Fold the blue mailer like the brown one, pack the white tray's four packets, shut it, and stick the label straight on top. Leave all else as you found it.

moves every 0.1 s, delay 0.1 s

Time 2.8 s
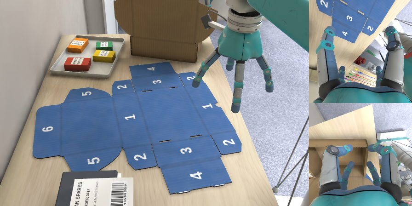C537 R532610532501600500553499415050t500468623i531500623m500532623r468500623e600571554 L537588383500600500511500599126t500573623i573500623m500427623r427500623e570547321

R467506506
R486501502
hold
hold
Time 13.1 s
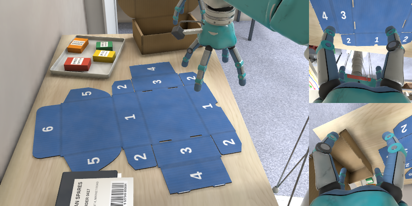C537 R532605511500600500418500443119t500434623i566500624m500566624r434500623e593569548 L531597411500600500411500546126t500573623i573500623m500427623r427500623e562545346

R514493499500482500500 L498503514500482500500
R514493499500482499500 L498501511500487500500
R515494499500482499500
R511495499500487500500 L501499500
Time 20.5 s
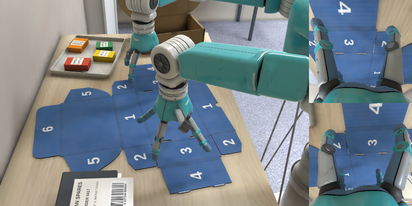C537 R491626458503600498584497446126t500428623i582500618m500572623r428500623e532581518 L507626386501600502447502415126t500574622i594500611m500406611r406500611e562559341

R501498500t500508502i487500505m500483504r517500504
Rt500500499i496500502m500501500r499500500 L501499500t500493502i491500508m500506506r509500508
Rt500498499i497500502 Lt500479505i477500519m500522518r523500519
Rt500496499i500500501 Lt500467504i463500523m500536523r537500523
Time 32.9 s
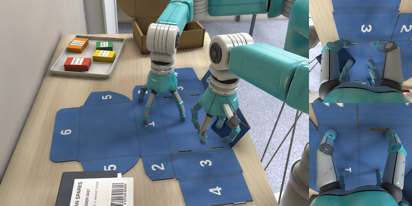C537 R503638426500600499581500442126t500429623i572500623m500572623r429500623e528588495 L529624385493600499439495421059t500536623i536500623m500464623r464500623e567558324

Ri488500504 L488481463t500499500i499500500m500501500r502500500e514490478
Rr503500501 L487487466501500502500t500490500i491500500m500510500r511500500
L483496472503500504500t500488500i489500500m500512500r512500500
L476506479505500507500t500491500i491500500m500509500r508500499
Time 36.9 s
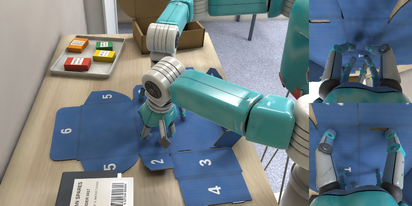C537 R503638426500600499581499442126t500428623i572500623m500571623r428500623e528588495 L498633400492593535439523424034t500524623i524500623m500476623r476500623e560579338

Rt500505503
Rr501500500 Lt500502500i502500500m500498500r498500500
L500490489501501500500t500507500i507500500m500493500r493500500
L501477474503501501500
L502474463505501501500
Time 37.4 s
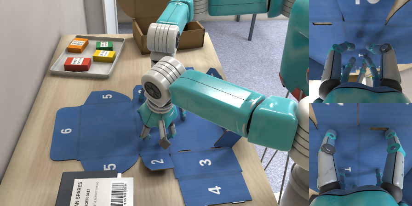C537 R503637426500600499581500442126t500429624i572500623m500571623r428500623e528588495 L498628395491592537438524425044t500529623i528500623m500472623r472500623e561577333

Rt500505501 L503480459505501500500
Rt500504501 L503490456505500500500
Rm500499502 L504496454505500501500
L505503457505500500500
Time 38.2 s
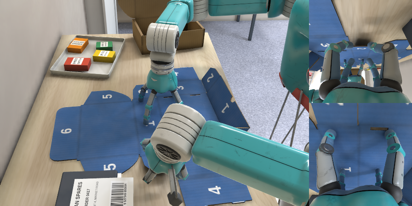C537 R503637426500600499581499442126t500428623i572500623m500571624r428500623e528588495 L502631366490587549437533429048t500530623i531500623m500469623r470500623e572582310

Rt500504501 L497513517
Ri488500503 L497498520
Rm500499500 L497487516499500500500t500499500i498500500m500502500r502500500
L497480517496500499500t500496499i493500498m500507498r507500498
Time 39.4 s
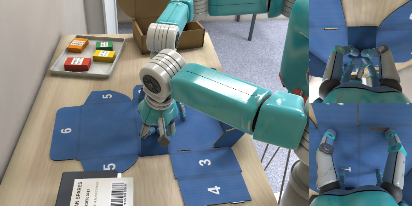C537 R503638427500600499581499442126t500428623i572500623m500572623r428500623e528588495 L497628398492594533437521425009t500514617i509500615m500491616r491500615e560575337

L498522514502499500500t500511507i515500509m500486506r486500507
L498516505t500511507
L499506502t500509505m500489505
Ri488500504 L499501500501500500500t500506503m500495502
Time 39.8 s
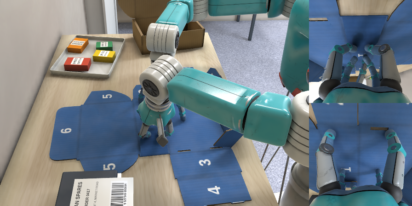C537 R503638427500600499581499442126t500428623i572500623m500572623r428500623e528588495 L497633401492593535438522425033t500525624i522500622m500478622r478500623e559579340

hold
hold
R499500500500500500500 L499500500t500502501
hold
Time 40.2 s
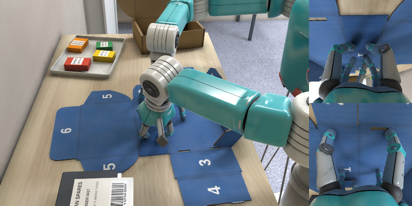C537 R503637427501600500581499442126t500429624i568500624m500571624r428500623e527588495 L497633401492593535438523425035t500525624i524500623m500476623r477500623e559579340

Rm500500499 Lt500502501
Rt500500501i495500502m500501499
Rt500499500i496500502 Lt500502500
R501506500i497500501m500501500 Lt500501500
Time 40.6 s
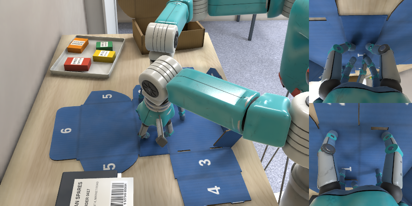C537 R502637426500600500581500442126t500430625i566500626m500572623r429500623e527588495 L496633401492593535438523425035t500525624i524500623m500476623r477500623e559579340

R503515501498500500500t500499499i498500500 L502501501
R504520502497500500500t500499499i499500500r499500500 L503501501t500501500
Rt500499499i499500500
R504520503t500499499i500500501 Lt500500499
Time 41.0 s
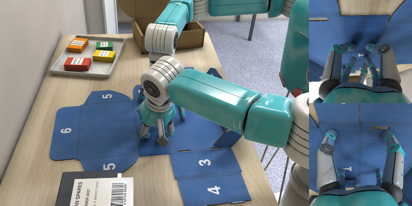C537 R502637426501600500582499442126t500429623i567500624m500572623r428500623e527588494 L497633401492593535438523425035t500525624i524500623m500476623r477500623e560579339

R504520502497500501500
Ri502500500 Lt500499500
Rt500499500i502500500 L500493496497501498500t500499500
Ri502500500m500499500 L502478487491501496500
Ri503500500r501500500 L503467479487501496500
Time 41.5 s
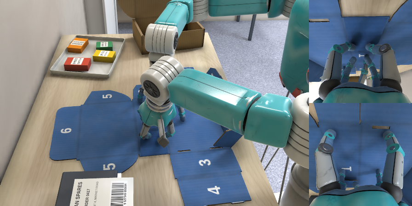C537 R502637426501600500582499443126t500428623i569500624m500572623r428500623e527588494 L498631399494595532438521425034t500524623i524500623m500476623r477500623e559576341

L503466472488501497500
R504519504i503500499 L506471472491500498500t500507500i508500500m500492500r491500500
Rt500501500 L512476479492500498500t500516500i516500500m500483500r483500500
L521482494494501498500t500523500i524500500m500476500r476500500
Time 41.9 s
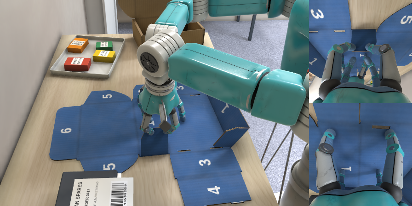C537 R503638426500600499582499442126t500427623i572500623m500572623r427500623e528588495 L501618387498599516438512422041t500528623i527500623m500473623r473500623e561566337

L532490512495501497500t500526500i527500500m500473500r473500500
Rt500502501m500499501r502500501 L539495522496500496500t500527500i529500500m500472500r472500500
L540495526496500496500t500523500i526500500m500474500r474500500
L540495526497500497500t500515499r483500499
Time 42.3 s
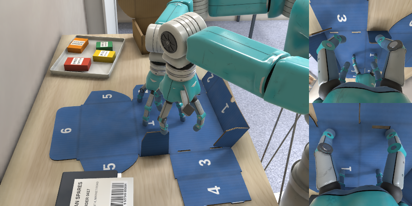C537 R503638426500600499582499442126t500427622i573500623m500572623r427500623e528589495 L517614394503600508438508422112t500563624i562500624m500438624r438500624e563560335

Rr503500501 L540496526497500497500t500508499
Rt500503502i499500501 L540497524497500496500
L540499522497501496500t500501500
Rt500504502i498500501 L539505518
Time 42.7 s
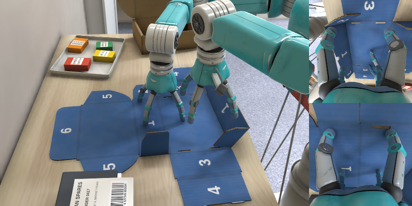C537 R503638426500600499582499442126t500427623i573500623m500572623r428500623e528589495 L533613403507600504439507421126t500571623i571500623m500429623r430500623e564556338

L537514512499500499500
Ri498500501 L527525506
Rm500499501 L511537502500500499500
Rr502500502 L497539500
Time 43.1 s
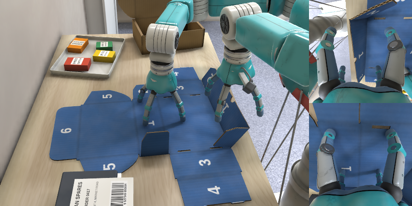C537 R503638426500600499582499442126t500427623i573500623m500572623r428500623e528589495 L547621407508600502438507422126t500571623i571500623m500429623r430500623e563559338

Rt500505502i497500502 L487530499
L480520498
Rr503500501 L476514498
Rt500505501 L479511498i499500500
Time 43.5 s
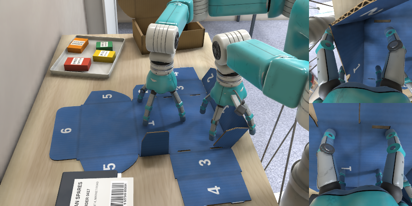C537 R503638426500600499582499442126t500427623i573500623m500572624r428500624e528589495 L541633406509600502438507422126t500571623i572500623m500429623r430500623e561566340

Ri496500501 L489512499
L496513500
Rt500505502m500499500 L498516501i499500500
L498518500i499500500
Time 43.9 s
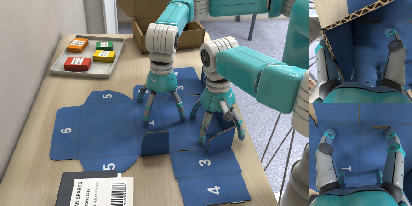C537 R503638426500600499582499442126t500428623i572500623m500572623r427500623e528589495 L537637406506600501439504421126t500573622i571500623m500429623r430500623e560568341

Rt500505502r504500501 L498517499t500498501
Lt500497502r499500500
Ri496500502 Lt500496502
hold
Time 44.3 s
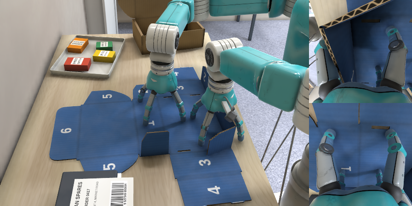C537 R503638426500600499582499443126t500428623i572500623m500572623r428500623e528589495 L537637407503600501439502421126t500573622i570500623m500429623r430500623e560567341

R503513503t500502501i499500501m500502500r501500500 Lt500495502r498500500
R502500503m500502499 Lm500501499
R502487503t500501500i501500500m500502499r501500500 Lt500494502
R499474501i502500499r499500500 Li501500500
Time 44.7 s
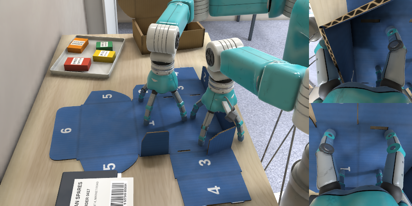C537 R504637427501600499582499443126t500428623i571500624m500574623r428500623e528588496 L537637407502600501439502421126t500573622i570500623m500430623r430500623e560567341

R498465501499502501500t500507501i493500500m500492501r509500501 Lm500499500
R499460505499503500500t500512500i488500500m500489501r513500500 Lt500493502
R503463513499503500500t500511500i488500500m500487501 Lt500492503
R513477524500503501500t500508499i490500499m500489500r511500499
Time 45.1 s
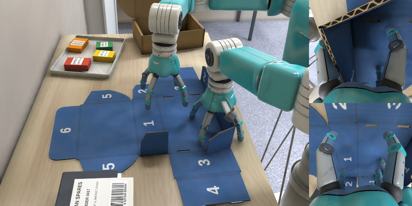C537 R504621428499600497580499440115t500437624i563500624m500565623r438500623e528580499 L537637406502600501439502421126t500573622i571500623m500429623r429500623e560567341

R522489533t500505500i489500500m500489500r512500500
R526496539501500501500t500504500i489500500m500489500r513500501e511494544 Lt500491503
R527498540501500502500t500505500i488500500m500489500r513500500e514494545
R528498540t500506500i489500500m500489500r512500500 Lt500490503i499500500
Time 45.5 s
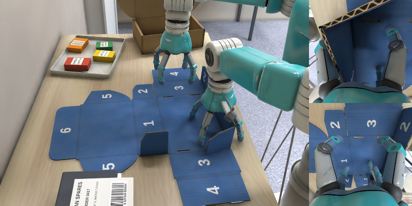C537 R514616443496600498579502439095t500445624i551500623m500552623r451500623e532577516 L537637406503600500439502421126t500573622i571500623m500429623r429500623e560567341

R528498540500500501500t500507500i488500500m500489500r511500500 Lt500490504
R528498540500500502500t500508500i495500500m500489500r505500500 Lt500489504
R530500537t500509500i495500500m500495500r504500500
R533503530501500500500t500509500i497500500m500495500 Lt500488504i500500501
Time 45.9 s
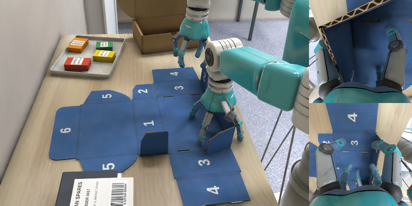C537 R528615461493600498579504438074t500453624i540500623m500540623r461500623e542575535 L537637406502600500439502421126t500573623i570500623m500429623r429500623e560567341

R533509521t500500499r503500500
R527517512t500505499i488500498m500488498r511500498
R513525505t500502500i499500500m500499500r501500500 Lt500487504
R493531500t500509499i490500498m500491498r509500498 Li499500500
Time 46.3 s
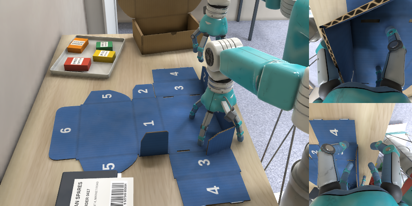C537 R541621469492600498579505438061t500459623i534500623m500533623r467500623e548576542 L537637406502600500439501421126t500572623i571500624m500429623r429500623e560567341

R477531496t500503500i504500500m500504500r495500500
R468525494r493500501 Lt500486504
R464515491i506500501r490500502 Lr501500499
R463505488r492500501
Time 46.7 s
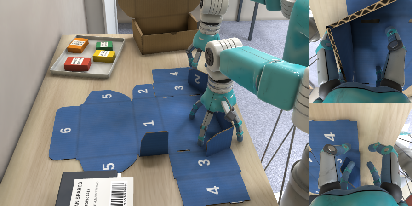C537 R532632467493600498579505438058t500464623i535500623m500535623r466500623e545583539 L537637406502600500439501421126t500572623i570500624m500429623r428500623e560567341

R467497483 Lt500486504r501500500
R474491476r498500500
R483488471r502500500 Lt500485504r502500501
R492489467m500501501 Li501500499
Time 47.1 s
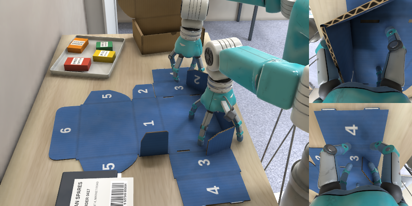C537 R520630459493600499579504439060t500463623i537500623m500536623r460500623e538584529 L537637406502600499439501421126t500572623i570500624m500429623r428500622e560567342

R501492467e485497471 Lr502500501
R508496469 Lt500485504r503500502
R510499477 L500515499t500485504
R505500489500500500500
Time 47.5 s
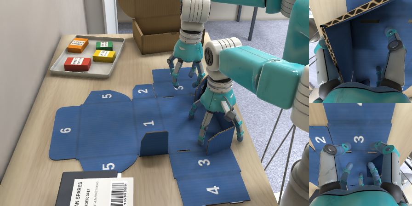C537 R521627445493600499579505439059t500463623i537500623m500536624r463500623e532584517 L537637406502600499439501421126t500572623i571500623m500429623r428500622e560567342

Lt500484504
Rm500502500 Lr504500502
Li499500501
hold
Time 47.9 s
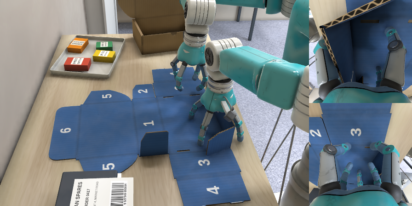C537 R522627444493600499579505439060t500463623i537500623m500537624r463500623e532584516 L537637406502600499439501421126t500571623i571500623m500429623r428500623e560567342

Lm500501500
R497501500m500501499 Lr505500502
R496502500 Lt500483504
hold
hold
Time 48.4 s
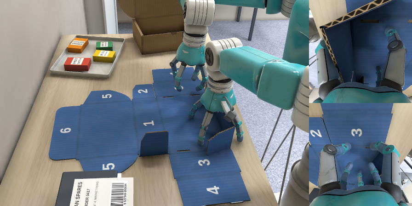C537 R522628444493600498579505439060t500463623i537500623m500537623r463500623e532584517 L537637406502600499439501421126t500571623i571500623m500430623r428500623e560567342

Lr506500502
Lm500499500
R495495505
R485483516m500501501
R477475526t500506500i493500500m500494501r507500500 Lt500483504r507500502
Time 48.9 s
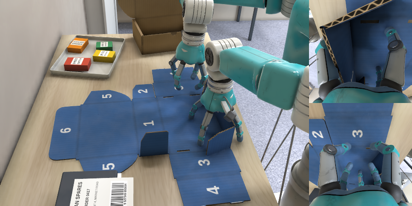C537 R519624447493600498579505439061t500463623i537500623m500537623r463500623e533582519 L537637406502600499439501421126t500571623i571500623m500429623r428500623e560567342

R477479533499500501500t500511500i488500500m500489500r512500500 Lt500482504m500500501
R475489531497500503500t500511500i488500500m500488500r513500500
R468504521494500506500t500503500i495500499m500495499r505500499 Lm500501501
R461515510491500508500t500501500i498500500m500498500r502500500
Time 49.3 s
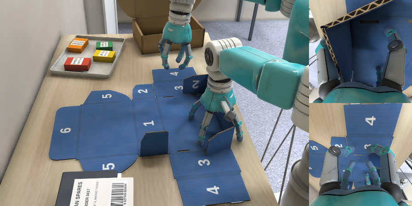C537 R508619459488599493578505438040t500474623i526500623m500527623r474500623e538580530 L537637406502600499439501421126t500571623i571500623m500428624r428500623e560567342

R458520505489499510500t500502500i496500499m500496499r504500499 Lr508500503
R460523503489499510500t500510497i487500495m500487495r514500495 Li500500499m500501500
R467529502491500508500t500501500i499500500m500499500r501500500
R476530500494500506500t500506498i492500497m500492497r508500497
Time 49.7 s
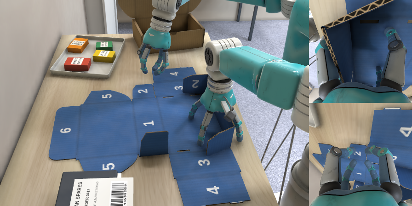C537 R491630460475594478578507438028t500479622i519500621m500520621r481500621e541587534 L537637406502600499439501421126t500571623i570500623m500430624r428500623e560567342

R488523499497500503500t500497502i505500503m500504503r495500503 Lm500500499
R497514496i504500502r496500502
R500506492r495500502 Lr509500503
R500502489
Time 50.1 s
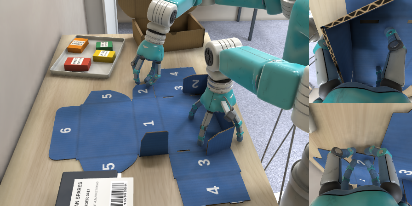C537 R489636458472593476578507438034t500476623i521500622m500523623r477500623e541591533 L536637406502600499439501421126t500571623i570500623m500430623r428500623e560567342

R500501487i503500501 Li500500501
R500501489
Ri502500501 Li500500501
Ri500500501
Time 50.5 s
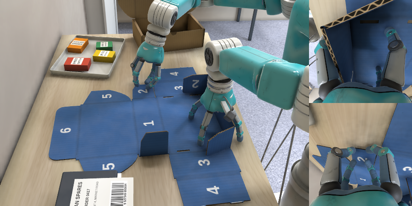C537 R488635456471593477578509437034t500476623i526500623m500524623r477500623e540591531 L536637406502600499439501421126t500571623i571500623m500430623r429500623e560567341

Ri498500501 Lr510500503
hold
R502502493497500499500
R501498492495499499500i497500500 Lm500499500
R501493491491499498500i496500500 Lt500483505r510500504
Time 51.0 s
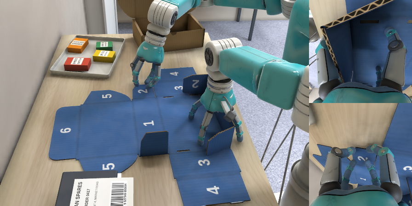C537 R488635456471592475578508438034t500476623i528500625m500524623r477500623e540591531 L536637406502600499439501420126t500571623i571500623m500430623r429500623e560567341

R502488491488498497500i493500499 Li499500500
R503483490485498498500i489500497
R502479487484498498500i484500496 Lr510500503
R502481485486498498500i479500494e503497505 Lm500501500
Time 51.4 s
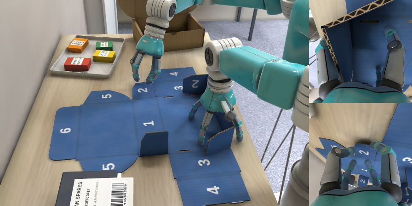C537 R489628454474587459580496440034t500476623i538500626m500524623r477500623e543591535 L536637406502600499440501420126t500571624i570500623m500429623r429500624e560567341

R502490486491499498500i475500493e501498502 Lr510500503
Ri475500493e499504498
Ri479500494 Lt500484504
Ri486500496 Lr511500503
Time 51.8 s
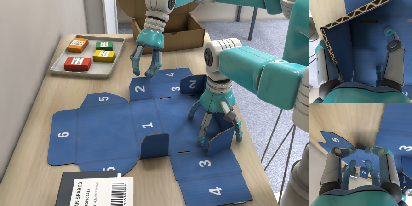C537 R489625451476585453581490442034t500476624i516500620m500524623r477500623e543591535 L536637406502600499441500419126t500571624i570500623m500430623r429500623e560567341

Ri503500502
Rt500499500i512500504m500502500r498500500 Li501500500
R495499508499498496500t500493500i519500505m500507500r493500500 Lt500485504
R491499517499496490500
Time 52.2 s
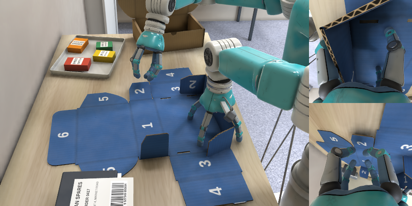C537 R489625452478585451581488443038t500474624i522500622m500526623r475500623e543591535 L536637406502600499441500419126t500571624i571500623m500430623r429500623e560567341

R490502518499495488500i509500501 Lt500485503
R491508513499495488500 Lr512500503
R494517507499495488500
R496524502499496488500
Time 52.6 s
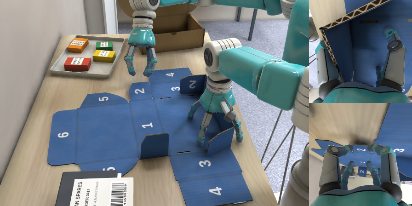C537 R486629457497586449582472449048t500469624i530500623m500530623r470500623e541593532 L536637406502600499441500419126t500571623i571500623m500430623r429500623e560567341

R498521498499498492500 Lt500486504i499500500
R499513495
R500505490500500499500
R501501485 Lr513500504
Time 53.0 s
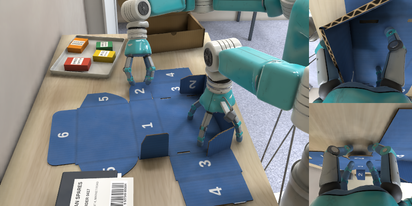C537 R486635455505585448580466451048t500469623i530500623m500531623r470500623e539596529 L536637406502600499441500419126t500571623i571500623m500430623r429500623e560567341

R501499486
R500496491 Li500500499
R500492492502500501500
R500488490504500501500t500504500i498500500m500497500r503500500
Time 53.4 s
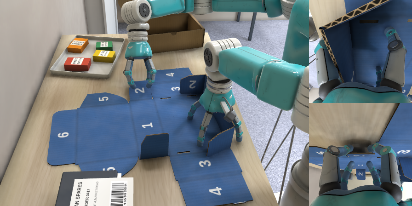C537 R487632450504587450580467450049t500469624i530500623m500530623r470500623e538596526 L536637406502600499441500419126t500571623i570500623m500430623r429500623e560567341

R501482485505500500500t500505499i495500499m500494499r506500499
R502477480506500501500t500510497i487500496m500486496r513500496
R503479474507500501500t500513495i482500493m500481493r518500493e488482478 Lr514500504
R504486468507500501500t500515493i478500490m500479490r520500490e487485472 Li500500501
